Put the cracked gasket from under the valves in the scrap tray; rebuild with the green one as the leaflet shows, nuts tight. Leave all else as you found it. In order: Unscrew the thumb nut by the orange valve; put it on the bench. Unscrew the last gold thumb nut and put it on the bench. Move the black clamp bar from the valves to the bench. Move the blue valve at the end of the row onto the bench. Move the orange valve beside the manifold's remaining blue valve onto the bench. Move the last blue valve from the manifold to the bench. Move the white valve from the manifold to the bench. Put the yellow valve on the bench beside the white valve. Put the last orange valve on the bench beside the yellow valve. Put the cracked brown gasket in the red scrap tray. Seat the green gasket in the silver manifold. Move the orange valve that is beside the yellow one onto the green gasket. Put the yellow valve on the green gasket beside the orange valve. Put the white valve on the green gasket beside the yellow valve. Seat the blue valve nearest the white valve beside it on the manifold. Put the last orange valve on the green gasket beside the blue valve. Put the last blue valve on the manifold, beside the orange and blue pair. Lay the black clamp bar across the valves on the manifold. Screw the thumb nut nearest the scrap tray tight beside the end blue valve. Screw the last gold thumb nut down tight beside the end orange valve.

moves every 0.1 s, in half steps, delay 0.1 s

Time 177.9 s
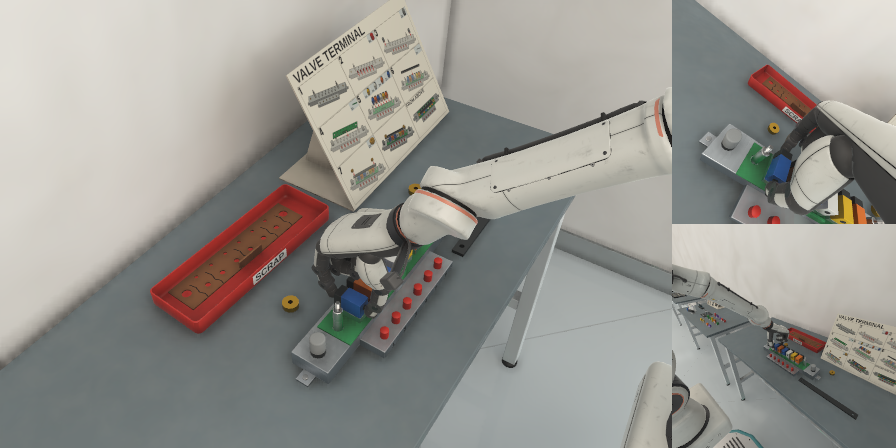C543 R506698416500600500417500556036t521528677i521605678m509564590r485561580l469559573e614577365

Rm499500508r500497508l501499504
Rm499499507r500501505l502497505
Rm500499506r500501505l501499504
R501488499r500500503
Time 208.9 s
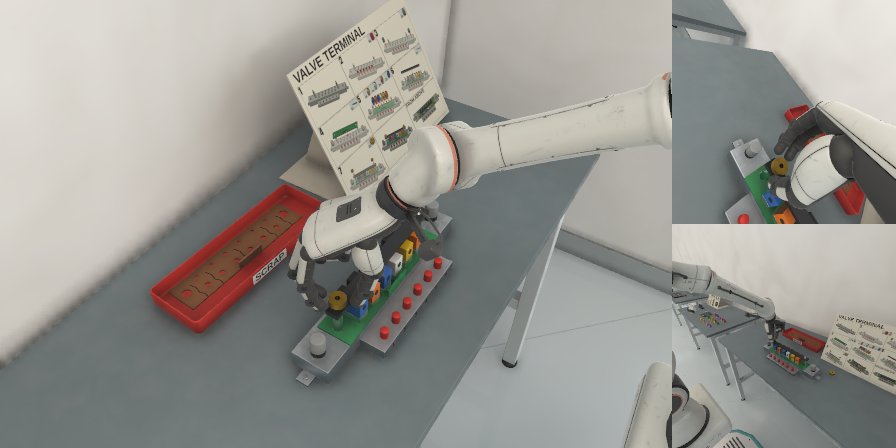C543 R501688408500600499400500507036t521538677i534594678m509595678r486557587l469556579e615577366

R451502480r500500503
R450498499t500504499r500501502l501500502
R459498527501500501500t499506499r500501502l500500501
R475498547t497507498r500501502
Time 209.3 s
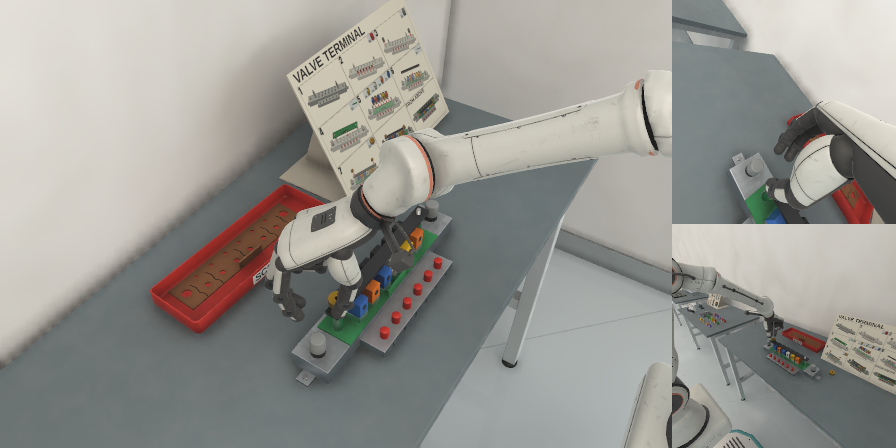C543 R491688404501600499400501508040t524534678i534594678m509595678r486556592l470555584e608579367

R508498553t494504499
R536500543t493500500r500501501
R552500518t494496501
R554500494t497492502
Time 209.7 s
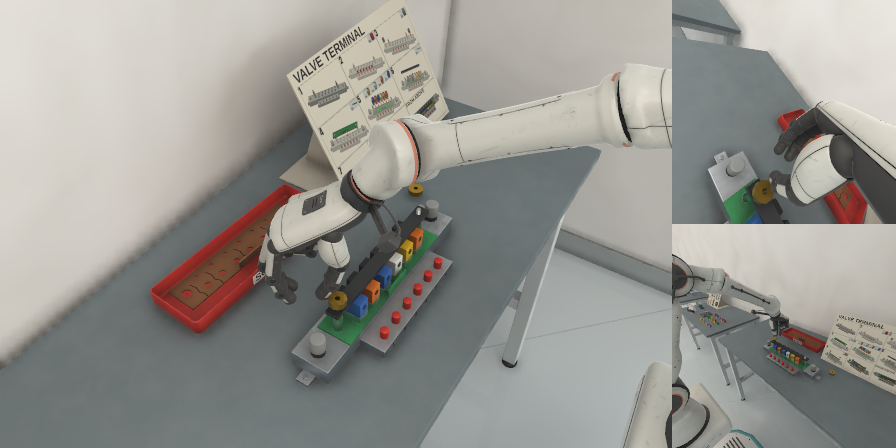C543 R490688413500600499400500508027t521546675i534594678m509595678r486557593l469555584e606580371

R539500469t500491502
R519500455t504491502
R492502453t507495501
R470502462t509500500
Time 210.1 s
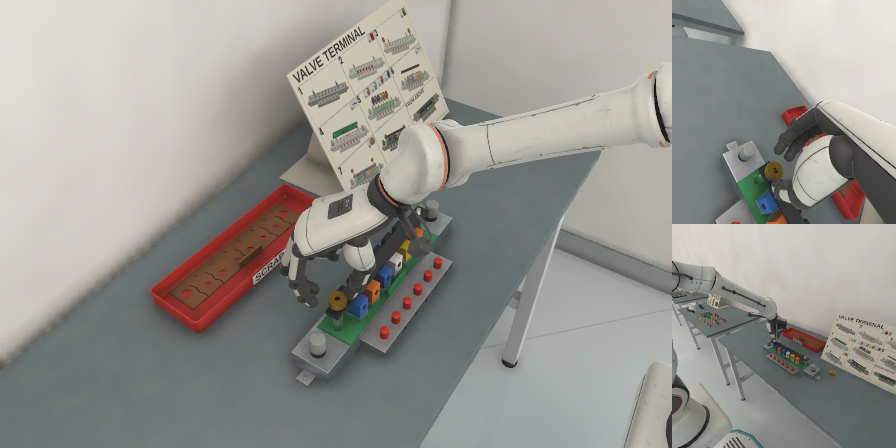C543 R498688409499600500400499507039t513535677i534594678m509595678r486557594l470555584e612577367

R455500487t508505499
R453498511t505509499
R469498537t501510499
R491496552t497509499
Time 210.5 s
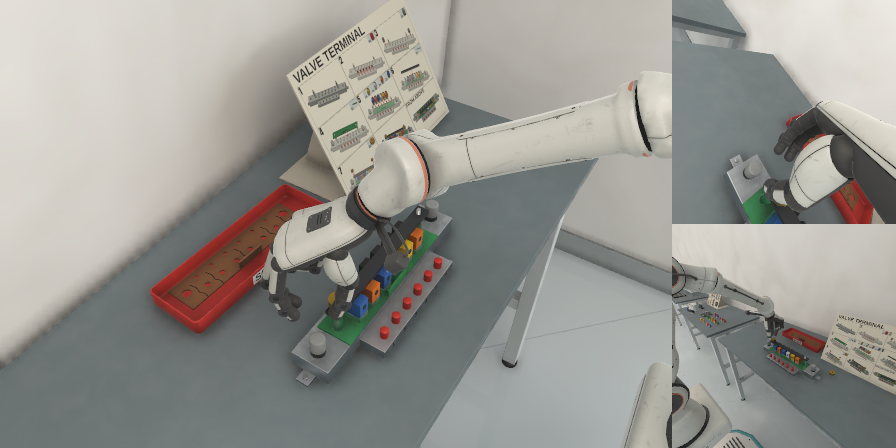C543 R490689405501600499400501508041t526533677i534594678m509595678r486557594l470555584e607579368

R522498548t493504499
R545500532t492499500
R554500505t494494501
R552502482t497489502
